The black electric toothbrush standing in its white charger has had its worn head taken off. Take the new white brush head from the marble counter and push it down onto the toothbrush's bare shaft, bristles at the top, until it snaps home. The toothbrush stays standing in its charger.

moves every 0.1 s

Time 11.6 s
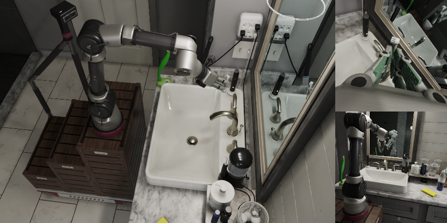C553 R556739470571568521545479413008

R535496541515497493500
R535497539515496493500
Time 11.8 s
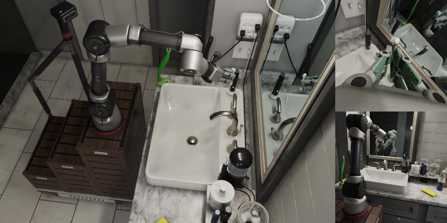C553 R564738479573562529546487412008

R533498537515496493500
R527499529513497494500
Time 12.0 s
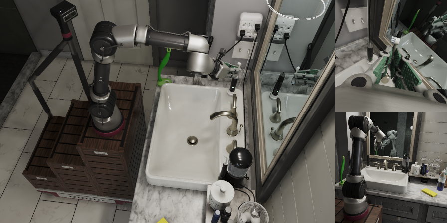C553 R571738487575554538548494413008

R519500520509497496500
R511500510505498498500
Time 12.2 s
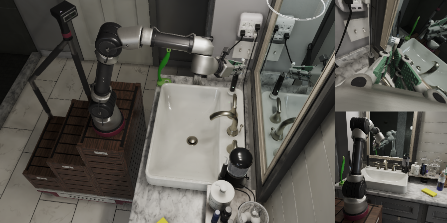C553 R576738492576549543550498414008

R506500504503499499500
hold
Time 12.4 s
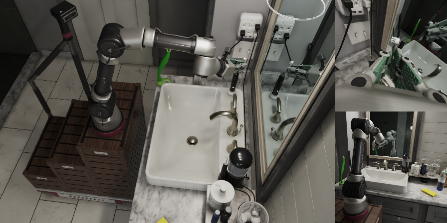C553 R577738493576547545551500414008

R500500500
hold
hold
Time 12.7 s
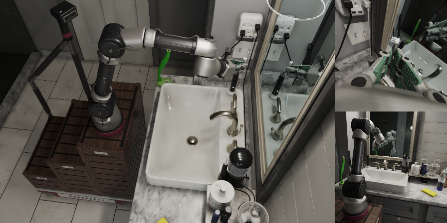C553 R578738493576547545551500414008

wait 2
R498499500
R498499499
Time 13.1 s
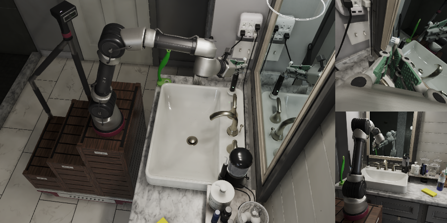C553 R578738493576547545551500414008

hold
hold
hold
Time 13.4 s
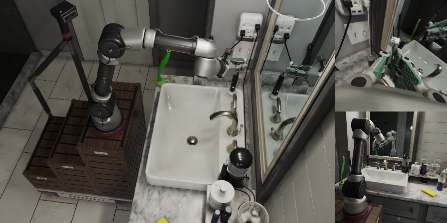C553 R578738492576547545551500414008

R498501511
R497504522
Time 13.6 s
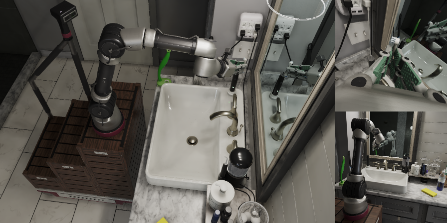C553 R577739494576547545551500414008

R496507532
R495510537
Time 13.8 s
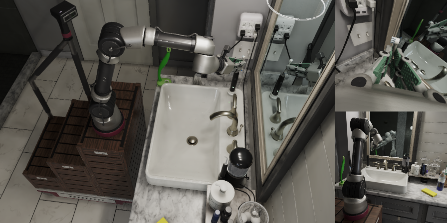C553 R577741501576547545551500414008

R496513531
R497514521
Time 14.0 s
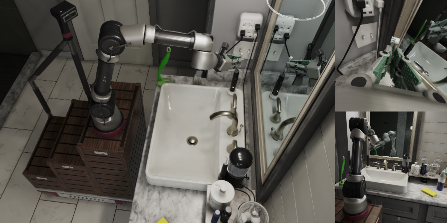C553 R577744508576547545551500414008

R498510510
R498504503
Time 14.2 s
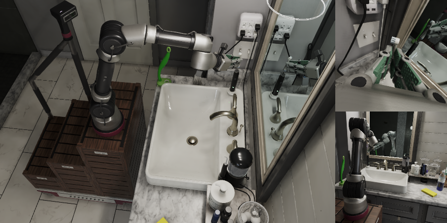C553 R577747510576547545551500414008

R498501500
hold
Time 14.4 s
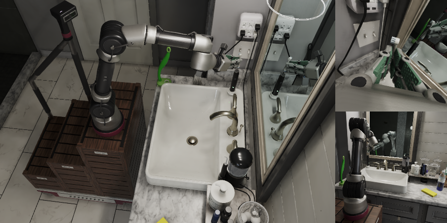C553 R576747510576547545551500414008

hold
hold
R500500501
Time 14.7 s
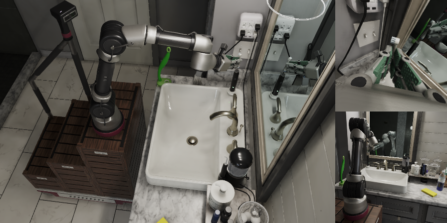C553 R576747510576547545551500414008

R500502501
R499504500
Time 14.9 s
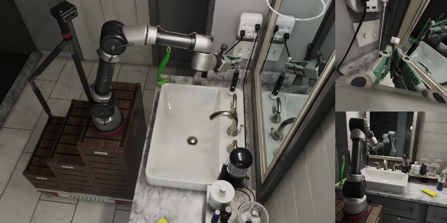C553 R577748511576547545551500414008

R498504500
R499505500
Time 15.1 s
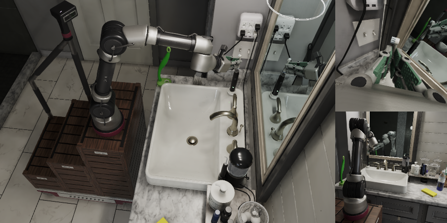C553 R576749510576547545551500414008

R499505500
R499503501
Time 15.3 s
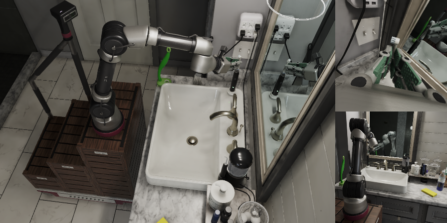C553 R577751510576547545551500414008

hold
hold
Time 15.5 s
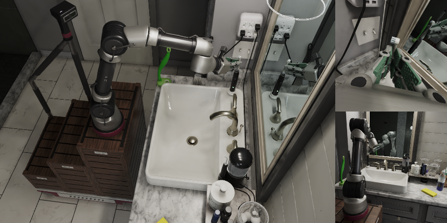C553 R577751511576547545551500414008

hold
R499502500
R499506500
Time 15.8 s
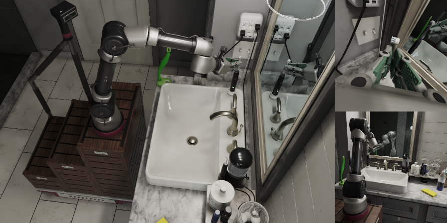C553 R577752511576547545551500414008

R499508500
R498508500
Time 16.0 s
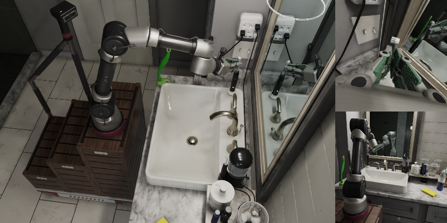C553 R577753511576546545551500414008

R499510500
R499512500
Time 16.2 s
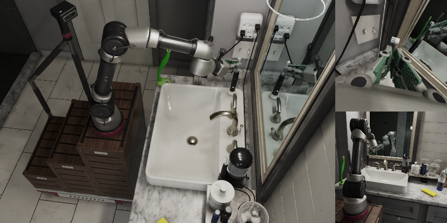C553 R577754510577545545551500414008

R499514500
R499513501
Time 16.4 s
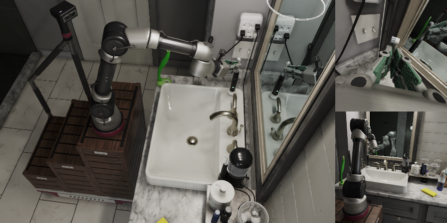C553 R576755510577544546551500414008

hold
hold
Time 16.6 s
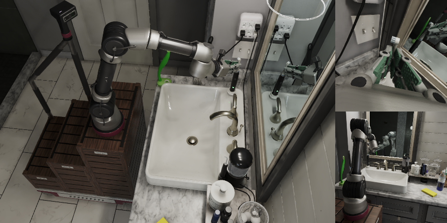C553 R576755510578544546551500414008

R499507501
R499502501
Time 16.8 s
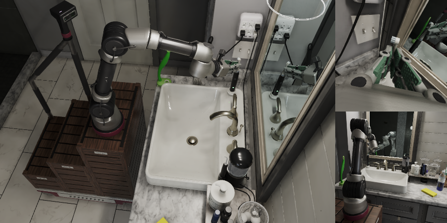C553 R576755510577544546551500414008

R499499502
R499496502
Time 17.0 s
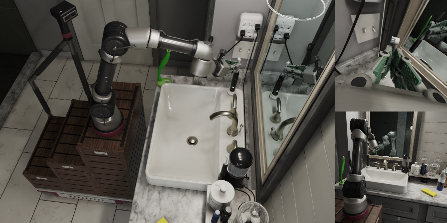C553 R577754510576546545551500414008

R499496501
hold
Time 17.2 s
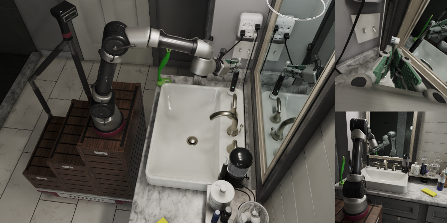C553 R577754511576547545551500414008

hold
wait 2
R498497500
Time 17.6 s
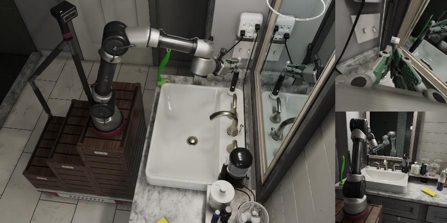C553 R577754511576547545551500414008

hold
hold
hold
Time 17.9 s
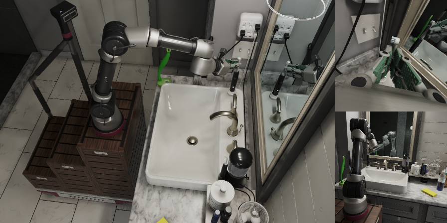C553 R576754510576547545551500414008

R499500501
R499501501500500500534
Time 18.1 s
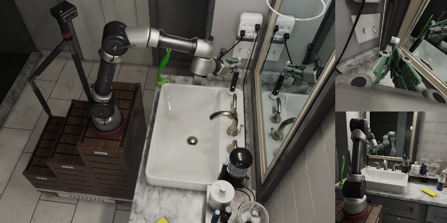C553 R577754511576547545551500414008

R499501500
hold
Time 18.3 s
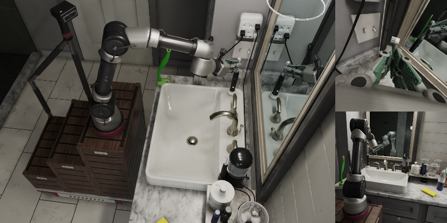C553 R577754510576547545551500414008

hold
hold
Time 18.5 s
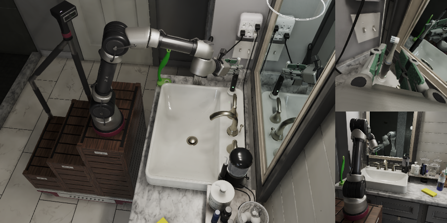C553 R577755510576547545551500414043

hold
hold
hold
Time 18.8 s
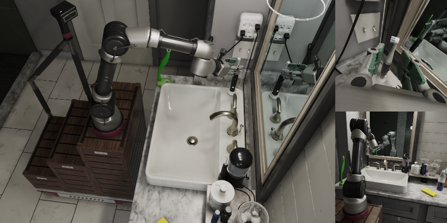C553 R577755510576547545551500414042

R497497500
R490493496
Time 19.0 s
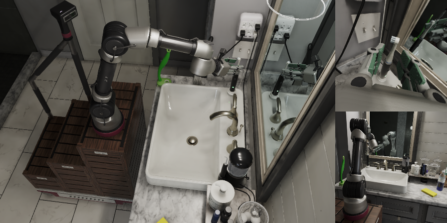C553 R576754510576547545551500414042

R482488490500500500523
R473482484
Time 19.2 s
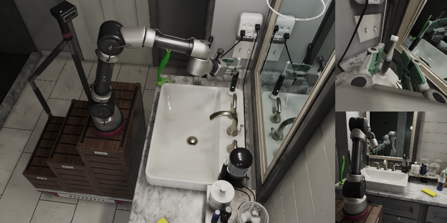C553 R571751507576547545551501414042

R466478480500500500540
R463475478500500500540
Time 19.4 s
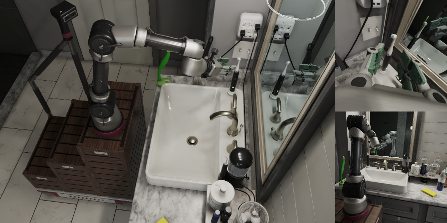C553 R563746503576547545551500414050

R464476479500500500540
R470481482499500500540
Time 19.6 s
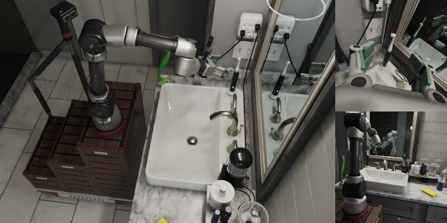C553 R556742498576547545551500414082

R478486487499500500529
R488492494
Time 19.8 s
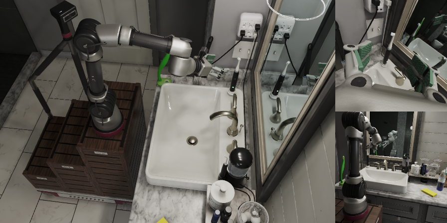C553 R552739496576547545551500414103

hold
hold
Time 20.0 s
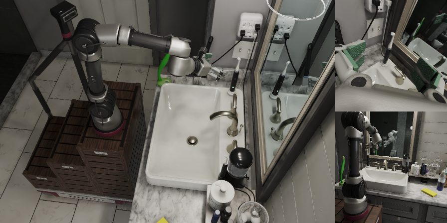C553 R552739496576547545551500414112

R499498501
hold
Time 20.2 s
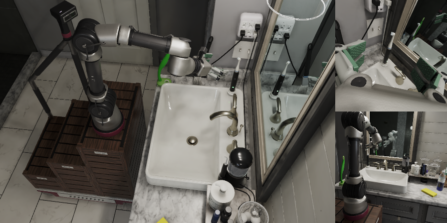C553 R552739496576547545551500414112

hold
R499499500
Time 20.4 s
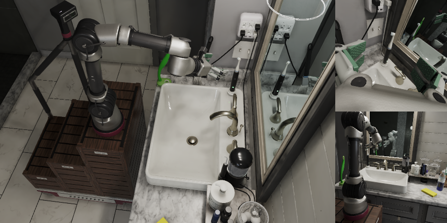C553 R552739496576547545551500414112

hold
hold
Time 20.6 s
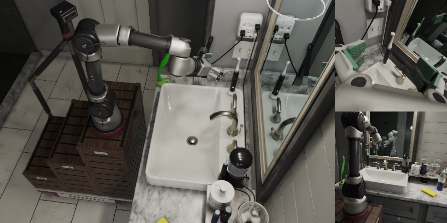C553 R552739496576547545551500414112

hold
hold
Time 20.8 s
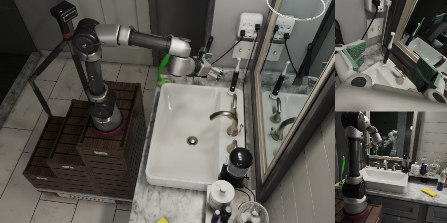C553 R552739496576547545551500414112

hold
hold
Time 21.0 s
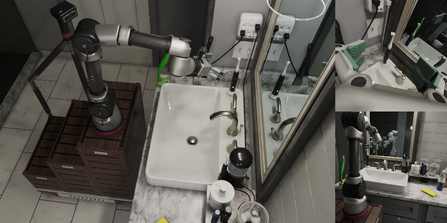C553 R552739496576547545551500414112

done
